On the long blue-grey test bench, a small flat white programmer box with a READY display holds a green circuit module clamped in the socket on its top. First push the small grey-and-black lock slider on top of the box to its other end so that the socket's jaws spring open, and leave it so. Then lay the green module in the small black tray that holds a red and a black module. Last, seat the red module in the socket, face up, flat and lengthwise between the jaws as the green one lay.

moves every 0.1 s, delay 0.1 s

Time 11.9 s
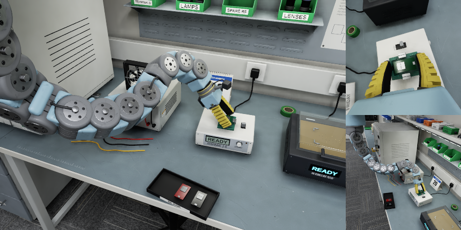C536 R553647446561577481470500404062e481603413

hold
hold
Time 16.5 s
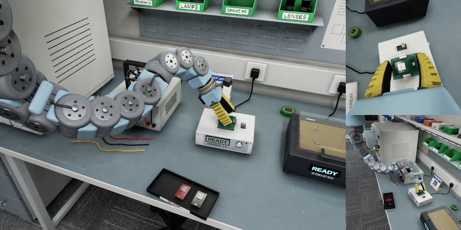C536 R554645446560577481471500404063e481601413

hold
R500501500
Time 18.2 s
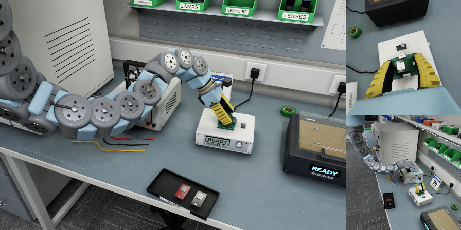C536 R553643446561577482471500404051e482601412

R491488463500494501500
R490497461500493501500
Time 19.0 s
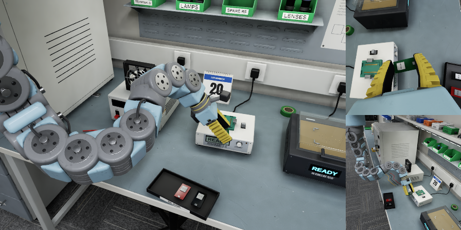C536 R544639414564577494491500400051e481598366

R488516459501492500500e474515453
R487518458500492501500e468526459
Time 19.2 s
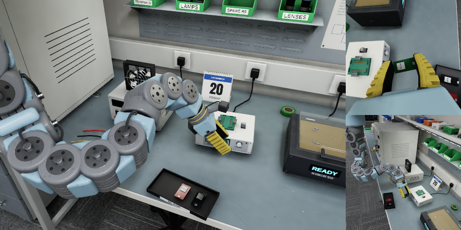C536 R542642405564577497496500400051e476598355

R488518458501492501500e463530463
R488518457501492500500e459529467
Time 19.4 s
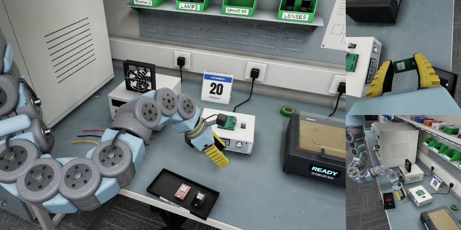C536 R539646395563577501502500400051e469604346

R488517458500493500500e461521470
R491513465500494499500e467516477
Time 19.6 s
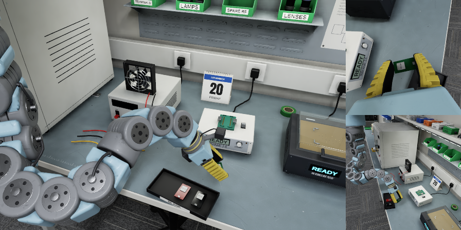C536 R536650386563578505508500400051e460610339

R494510476500495499500e476513486
R496506487500497500500e486506492
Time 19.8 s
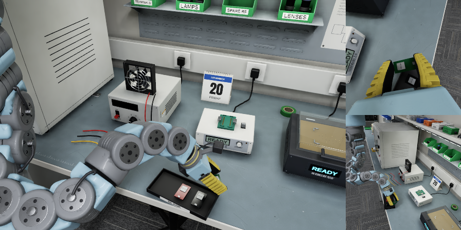C536 R534653378563577508513500401051e453614333

R499502494500499500500
hold
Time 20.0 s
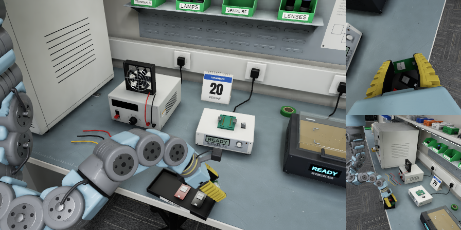C536 R533654375563577510516500401051e450615331

hold
hold
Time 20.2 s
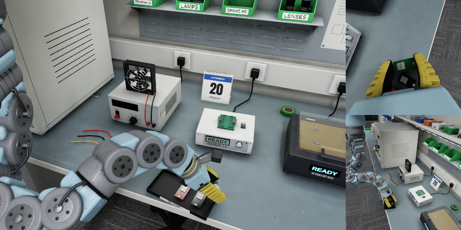C536 R533654374563577510516500401051e449615331

B493500500
B480500500
B465500500
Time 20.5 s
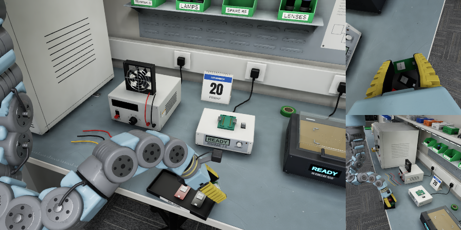C536 R532654374563577510516500401051e448615331

B454500500
B448500500
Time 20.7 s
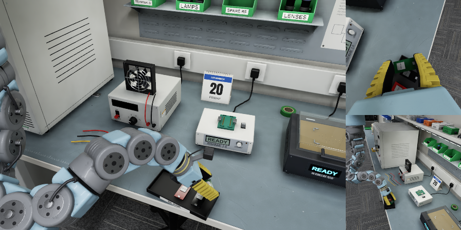C536 R525654377563577510516500401051e442615334

B447500500
B452500500
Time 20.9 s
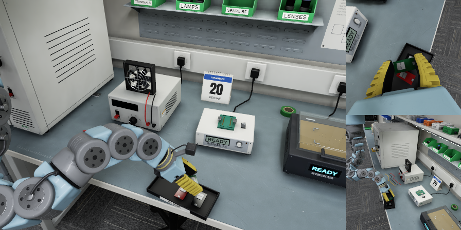C536 R514654382563577510516500401051e431615339

B462500500
B476500500
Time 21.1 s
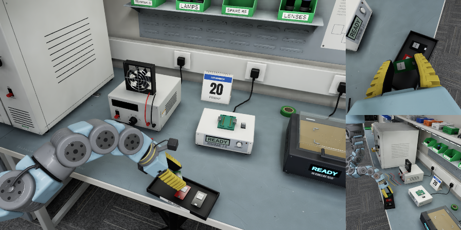C536 R503654387563577510516500401051e421615343

hold
hold
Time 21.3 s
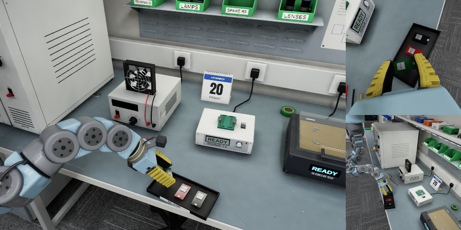C536 R498655389563577510516500401051e415615345

hold
hold
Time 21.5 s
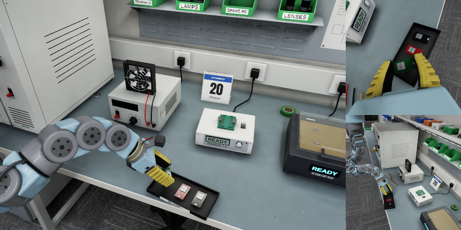C536 R498654389563577510516500401051e415615345

hold
hold
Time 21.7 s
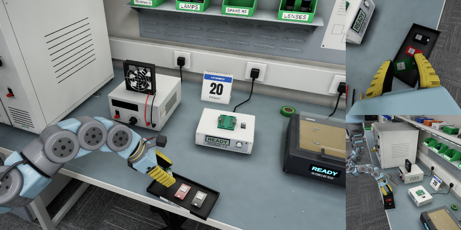C536 R498654389563577510516500401051e415615345

R500509500
R500518501
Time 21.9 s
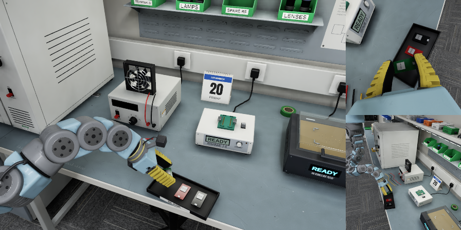C536 R499654389563577510516500401051e415615345

R499520501
R499519501
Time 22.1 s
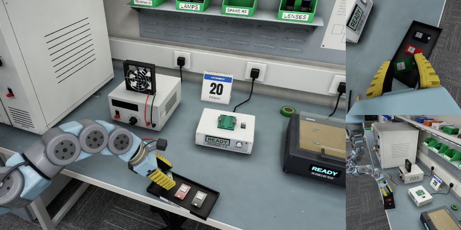C536 R499658389563577510516500401051e415617346

R499515500
R499510500
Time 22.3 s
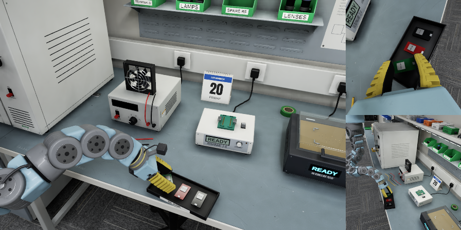C536 R499663389563577510516500401051e414618346

hold
R500501501
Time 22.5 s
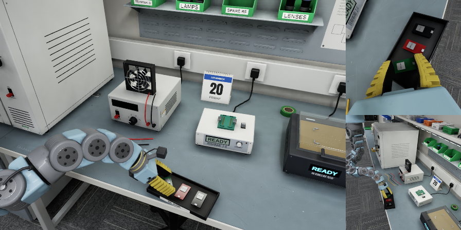C536 R498665389563577510516500401051e413619346

hold
hold
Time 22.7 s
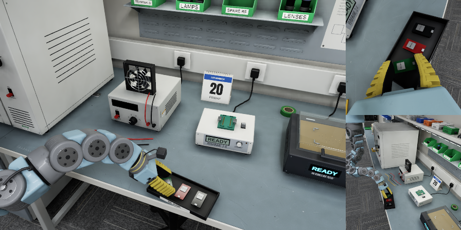C536 R498665389563577510516500401051e413619346

R500500500500500500510
R500500500500500500509
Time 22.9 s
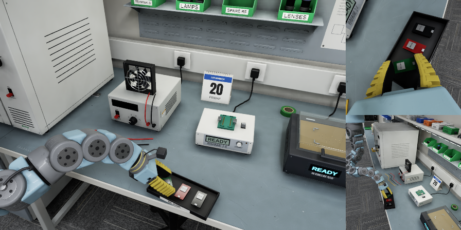C536 R498665389563577510516500401051e413619346

hold
R500500501
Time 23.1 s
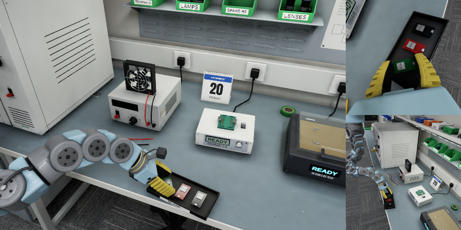C536 R498665389563577510516500401058e413619346

R500495501
R500486500
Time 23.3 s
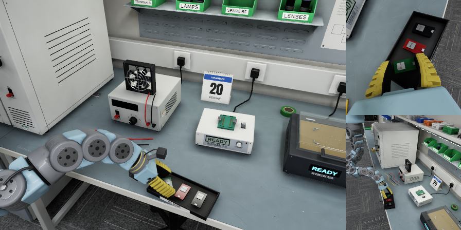C536 R498665389563577510516500401059e413619346

R502482499500497500500
R506485499500490501500e506491491
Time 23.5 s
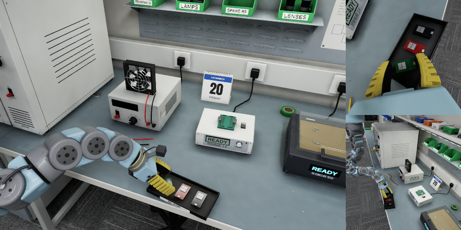C536 R498662389563577510516500401059e414618346

R509491499500485501477e506499492
R510496499500483500500e506505494
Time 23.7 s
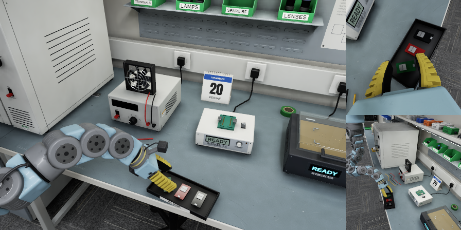C536 R499659389561578514523500403059e415616344

R510500500500482500500e509501492
R510502499500481500500e512496489
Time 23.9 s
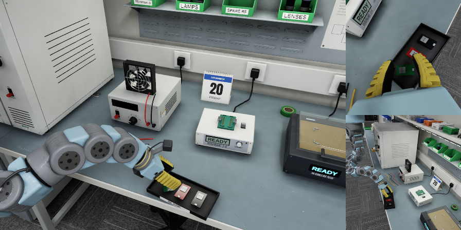C536 R502658389559578522535500406040e417617343

R510502499500481500500e514497491
R510501499499481500500e516498494
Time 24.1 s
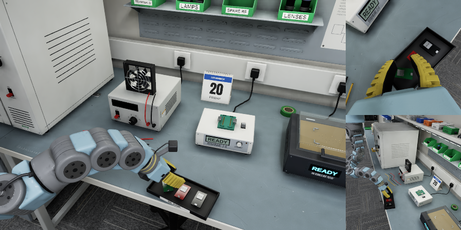C536 R504658389555578531549500413037e420616340

R510501499499481500500e519500497
R510501499499481500500e520498498
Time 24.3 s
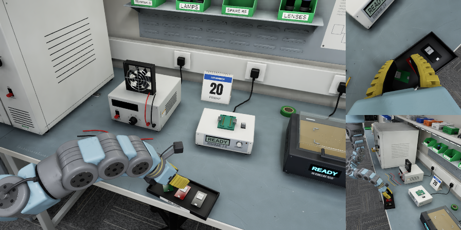C536 R506659388549578539561500421037e423616339

R509501499499483500500
R509500499499484500500
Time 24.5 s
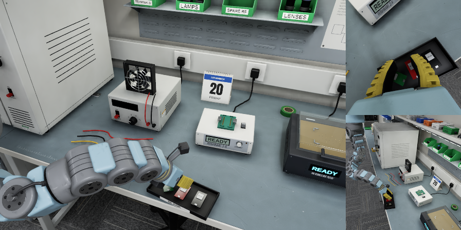C536 R509659388543578546572501431037e428616338

R506502499499487500500
R505500500499491500500
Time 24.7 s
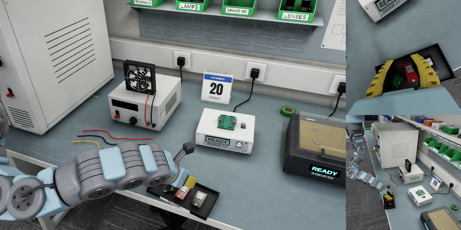C536 R511659388537578550581500441037e432616339

R503500500499495500500
R501500500499498500500
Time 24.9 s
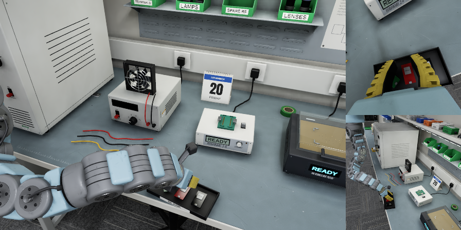C536 R512659388533578553585500447037e435616339

hold
hold
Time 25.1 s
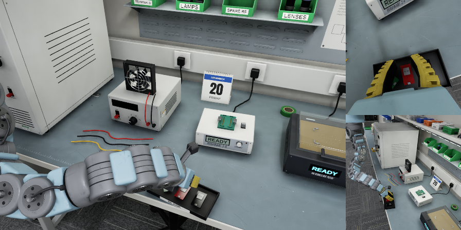C536 R512659388532578553586500449037e436616340

hold
R500508500
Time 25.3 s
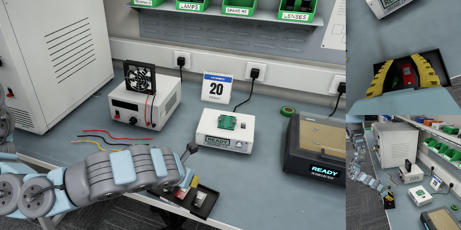C536 R512659388532579553586500449037e436616340

R500515500
R499514500
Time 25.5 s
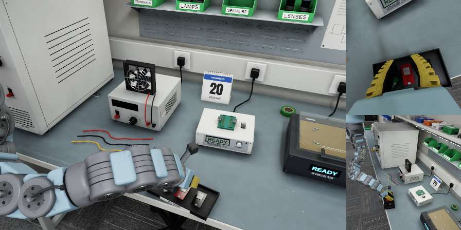C536 R512661388532579553586500449037e436616340

R499509500
R500505500
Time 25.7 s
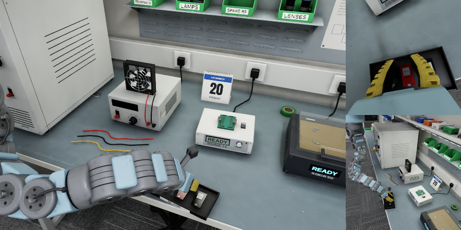C536 R512664388532579553586500449037e436618341

hold
hold
